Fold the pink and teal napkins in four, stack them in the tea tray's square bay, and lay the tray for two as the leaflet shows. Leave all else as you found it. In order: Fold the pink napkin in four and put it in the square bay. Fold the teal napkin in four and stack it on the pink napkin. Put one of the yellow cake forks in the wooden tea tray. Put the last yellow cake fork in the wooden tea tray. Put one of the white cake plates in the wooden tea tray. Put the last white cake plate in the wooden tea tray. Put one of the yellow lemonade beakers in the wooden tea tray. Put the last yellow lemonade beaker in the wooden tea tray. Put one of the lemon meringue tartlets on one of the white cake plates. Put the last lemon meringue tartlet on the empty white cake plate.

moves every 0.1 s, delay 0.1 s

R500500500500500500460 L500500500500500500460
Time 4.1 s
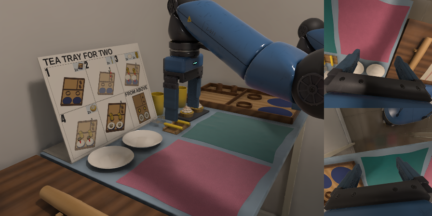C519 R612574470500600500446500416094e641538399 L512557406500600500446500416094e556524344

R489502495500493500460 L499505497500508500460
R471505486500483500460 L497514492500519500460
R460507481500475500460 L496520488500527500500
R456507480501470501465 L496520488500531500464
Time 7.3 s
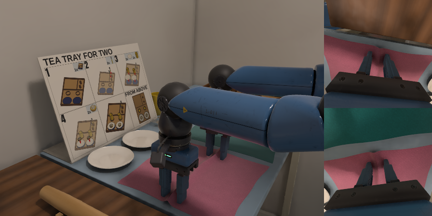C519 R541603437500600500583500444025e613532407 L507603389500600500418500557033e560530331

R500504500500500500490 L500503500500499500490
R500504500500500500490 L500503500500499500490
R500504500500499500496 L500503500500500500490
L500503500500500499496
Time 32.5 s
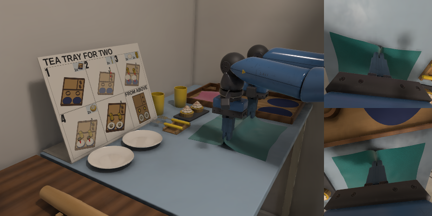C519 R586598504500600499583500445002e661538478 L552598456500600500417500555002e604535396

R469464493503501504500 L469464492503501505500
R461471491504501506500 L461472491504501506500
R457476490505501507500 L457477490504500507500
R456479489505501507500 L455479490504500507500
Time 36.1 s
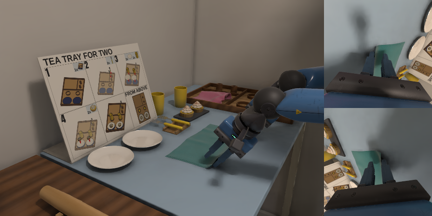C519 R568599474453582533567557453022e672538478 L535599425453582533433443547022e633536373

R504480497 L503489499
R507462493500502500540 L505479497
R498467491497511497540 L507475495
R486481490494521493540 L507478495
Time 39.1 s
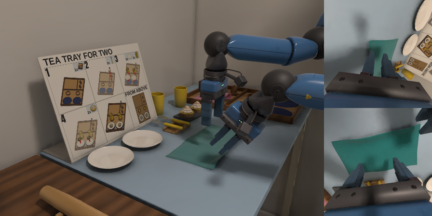C519 R540583458500600500443500418078e619524469 L538589423453582533433443547022e637535371

R500540501
R500541501500499501500
R501534501
R501521500
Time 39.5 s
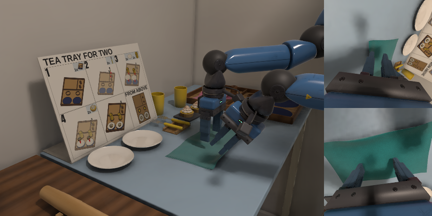C519 R540596458501600500443500418078e617523469 L538589423453582533433443547022e638535371

R500509500500500501487
R501506500
R501506500500500500490
R501506500500499499490
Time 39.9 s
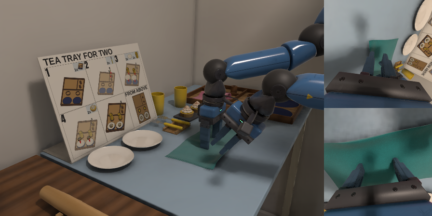C519 R540603459499600500444500417074e616522469 L538589423453582533433443547022e638535371

R501506500500499500490
R502506501500499500490
R502506501500499500490
R502506501500499500490
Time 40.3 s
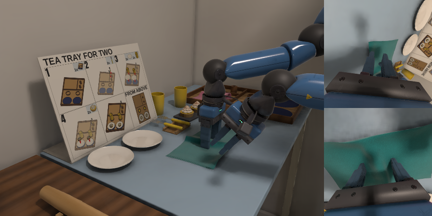C519 R539603458499600500445500417063e616522469 L538589423453582533433443547022e637535371

R502506500500499500490
R502506501500499499490
R502506501500500499490
R502506501500500500490
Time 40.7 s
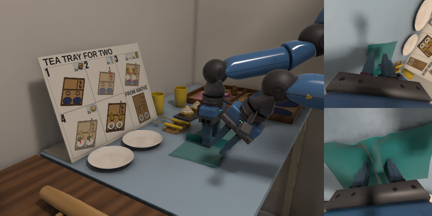C519 R539603458500600500446500416046e615522469 L538589423453582533433443547022e637535371

R502506501500500500490
R502506501500500500490
R502506501500500500490
R502506501500500500490
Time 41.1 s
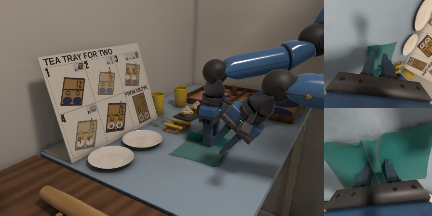C519 R539603458499600500446500416037e616522469 L538589423453582533433443547022e637535371

R502506500500500499490
R502506500500500499490
R502506500500500500490
R502506501500500500490
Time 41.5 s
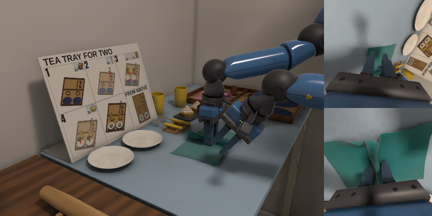C519 R539603458500600500446500416021e615522469 L538589423453582533433443547022e637535371

R502506501500500500491
R502506501500500500493
R502506500500500499494
R502506500500500499494
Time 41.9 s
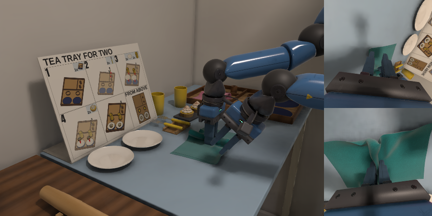C519 R539603459499600500446500416011e616522469 L538589423453582533433443547022e637535371

R502505500500500500494
R503504500
R502500500
R502496500
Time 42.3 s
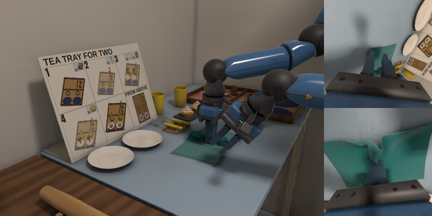C519 R539603459499600500446500416003e616522469 L538589423453582533433443547022e637535371

R501488500
R501479500
R501474500
R500472500
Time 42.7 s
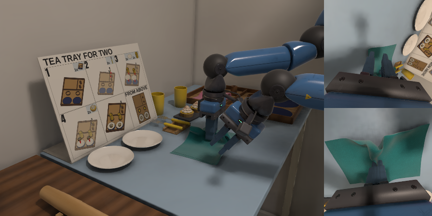C519 R540598459499600500446500416003e618524469 L538589423453582533433443547022e637535371

R500474500
R500478500
R500485500
hold
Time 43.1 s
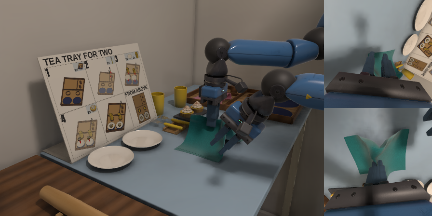C519 R540586459499600500446500416003e620525470 L538589423453582533433443547022e638535371

hold
hold
hold
hold
R500480499
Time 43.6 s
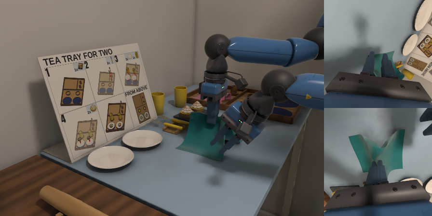C519 R540585459499600500446500416003e619525470 L538589423453582533433443547022e637535371

R500460500
R498451505500499500500
R495451513501497499500
R488456525502492498500
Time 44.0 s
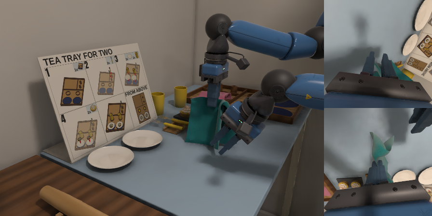C519 R539568460499600500447500415003e619524470 L538589423453582533433443547022e637535371

R484466536502487498500
R480474544503484498500
R479480548504482498500
R480483549504482499500
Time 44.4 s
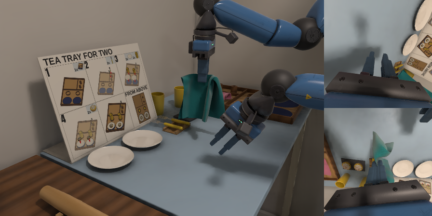C519 R532554476501600504465504406003e609518474 L538589423453582533433443547022e638535371

R482485549504482499500
R484486550504481499500
R486487552504481500500
R489489553504481501500
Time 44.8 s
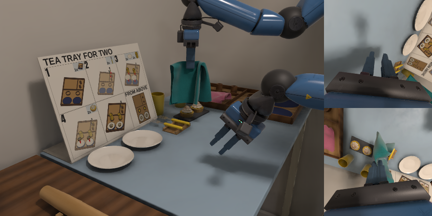C519 R525549496501600509489509401003e601510483 L538589423453582533433443547022e638535371

R492490553504481501500
R496490554504482501500
R500491554505482501500
R503492554505481501500
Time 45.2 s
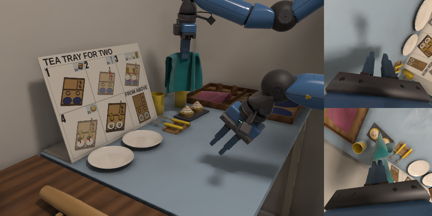C519 R521544522497599515521515403003e598505493 L538589423453582533433443547022e638535371

R506494554504481501500
R511496553504481502500
R514497552504481502500
R517498551503482502500
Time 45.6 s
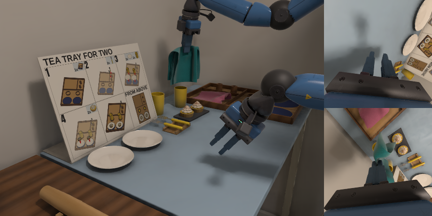C519 R525542546489598519547522415003e601505503 L538589423453582533433443547022e638535371

R519498549503482502500
R522500548504481503500
R524502547503482503500
R526506546502484502500
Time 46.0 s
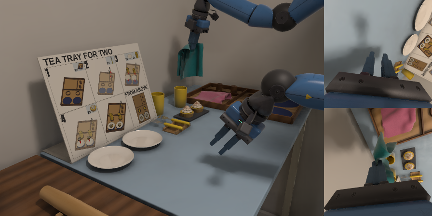C519 R534541568480596519568527432003e608507513 L538589423453582533433443547022e638535371

R524510544502486502500
R518517533502492502500
R512519521501497501500
R506513509
